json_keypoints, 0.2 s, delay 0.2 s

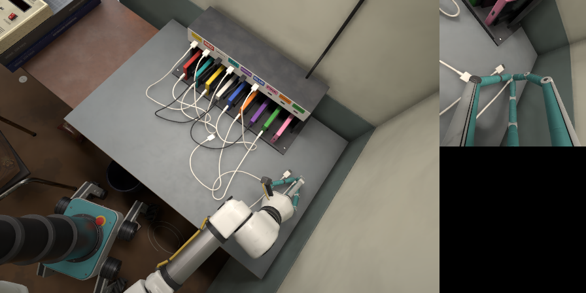R 427 -698 36, 71 -37 -60, -13 -91 40, 3, tips 0 -9 199, 5 3 198, -8 4 199. Base. Camera 180 -464 841, 32 3 -95, 33 -94 8
{"arm": {"points": [341.9, -653.6, 108.0, 428.7, -686.9, 31.2, 425.6, -708.2, 40.4], "thumb": [0.0, -9.4, 198.8], "index": [5.3, 3.1, 197.9], "middle": [-7.7, 4.4, 198.8]}, "base": [0.0, 0.0, 0.000]}

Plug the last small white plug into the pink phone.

{"arm": {"points": [342.2, -620.3, 116.8, 436.0, -656.3, 50.4, 433.2, -674.1, 59.2], "thumb": [0.0, 1.0, 194.6], "index": [-1.6, -1.6, 195.1], "middle": [3.3, -5.6, 193.8]}, "base": [0.1, 0.1, 0.000]}
